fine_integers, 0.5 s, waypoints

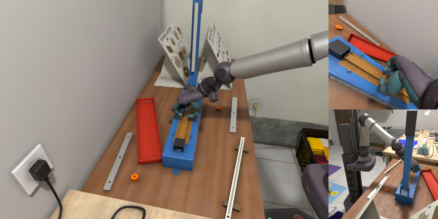R 537 -286 79, 7 -2 -100, 97 -23 8, 9, tips 17 29 106, 18 64 106, 6 43 73, -10 41 66, -22 39 59. Base. Camera 607 360 596, 1 -81 -59, -100 1 -4
53734,-28629,7866,24196,19033,683,943,1721,2900,10569,1802,6361,10633,618,4324,7322,-1005,4051,6565,-2164,3938,5903,0,0,0

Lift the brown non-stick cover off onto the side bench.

53612,-28559,6909,24186,19042,695,1297,1738,2700,10640,1781,6690,10731,615,4320,7428,-1013,4052,6670,-2135,3938,5906,-3,15,3
